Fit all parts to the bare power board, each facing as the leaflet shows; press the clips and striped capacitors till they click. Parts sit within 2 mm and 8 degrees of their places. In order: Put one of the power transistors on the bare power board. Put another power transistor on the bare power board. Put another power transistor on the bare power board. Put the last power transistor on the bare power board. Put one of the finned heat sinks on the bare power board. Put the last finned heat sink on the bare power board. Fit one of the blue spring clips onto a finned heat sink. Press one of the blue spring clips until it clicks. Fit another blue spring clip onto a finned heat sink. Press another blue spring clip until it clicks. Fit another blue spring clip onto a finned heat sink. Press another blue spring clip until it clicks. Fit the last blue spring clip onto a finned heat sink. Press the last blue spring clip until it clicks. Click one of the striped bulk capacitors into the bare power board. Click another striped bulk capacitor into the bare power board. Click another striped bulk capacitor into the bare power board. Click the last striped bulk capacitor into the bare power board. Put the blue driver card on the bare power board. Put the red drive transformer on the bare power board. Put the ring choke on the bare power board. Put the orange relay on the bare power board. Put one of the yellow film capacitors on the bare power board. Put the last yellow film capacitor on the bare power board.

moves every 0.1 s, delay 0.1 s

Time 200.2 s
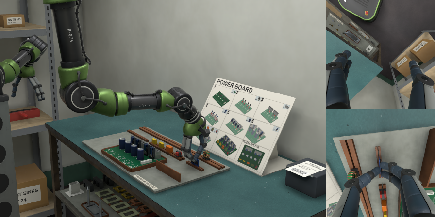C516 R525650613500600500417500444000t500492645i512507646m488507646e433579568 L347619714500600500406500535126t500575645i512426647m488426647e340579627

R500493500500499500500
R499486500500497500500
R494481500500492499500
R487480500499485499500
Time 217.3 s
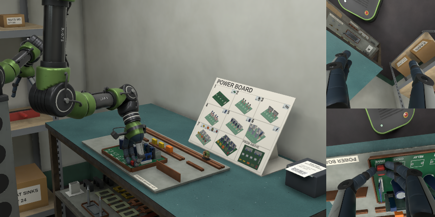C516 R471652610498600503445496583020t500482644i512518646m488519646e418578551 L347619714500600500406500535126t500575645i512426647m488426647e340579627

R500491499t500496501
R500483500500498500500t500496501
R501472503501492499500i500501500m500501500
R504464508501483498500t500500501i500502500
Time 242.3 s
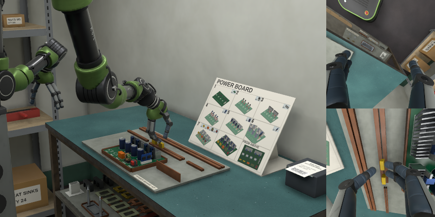C516 R496646657514598510419517444019t500481645i512517647m488518646e448572561 L375619684500600500411500546126t500575645i512426647m488426647e358579598

hold
R499504499
R499509499
R499512498
R500512498
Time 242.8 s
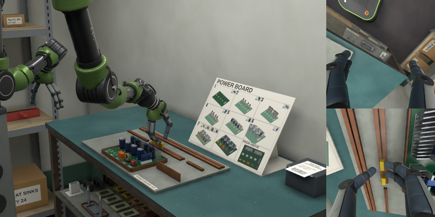C516 R496648657514598510419517444019t500481645i512517647m488518646e448572562 L375619684500600500411500546126t500575645i512426647m488426647e358579598

R500511498
R500510499
hold
hold
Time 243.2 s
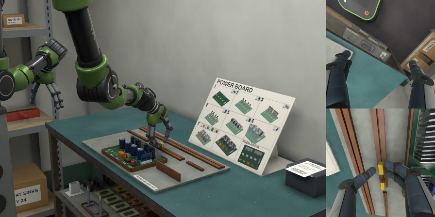C516 R496651657514598510419517444019t500481645i512517647m488518646e449572563 L375619684500600500411500546126t500575645i512426647m488426647e358579598

hold
Rt500503500i500496500m500497500
Rt500504500i500495500m500496500
Ri500495500
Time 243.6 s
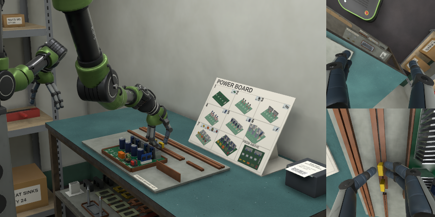C516 R496652657514598510419518444016t500483645i512516647m488517646e449571563 L375619684500600500411500546126t500575645i512426647m488426647e358579598

Rt500504501i500495500m500496501
Rt500504501i500495500m500496501
Rt500505500i500499500m500495500
Rt500502499i500498499m500498499
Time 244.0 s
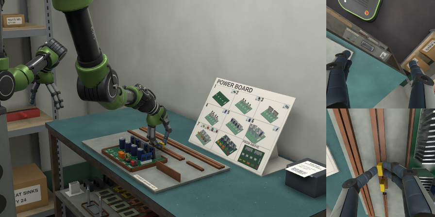C516 R496652657514598510419518444009t500486646i512512647m488513647e449571563 L375619684500600500411500546126t500575645i512426647m488426647e358579598

Rt500504498i500495498m500496498
Rt500507496i500492496m500494497
Rt500509496i500491496m500493497
hold
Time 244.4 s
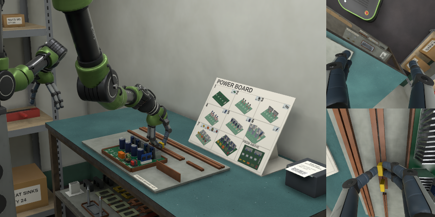C516 R496652657514598510419517444007t500487645i512512647m488512647e449571563 L375619684500600500411500546126t500575645i512426647m488426647e358579598

Ri500491497
hold
hold
R500491499
R499481498
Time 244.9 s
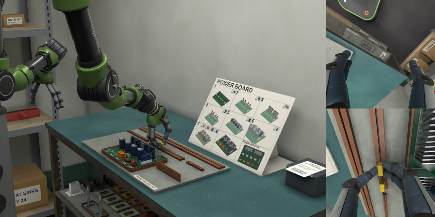C516 R496652657514598510419517444007t500488645i512512647m488512647e449571563 L375619684500600500411500546126t500575645i512426647m488426647e358579598

R495469496
R488461494
R476460489
R462465483
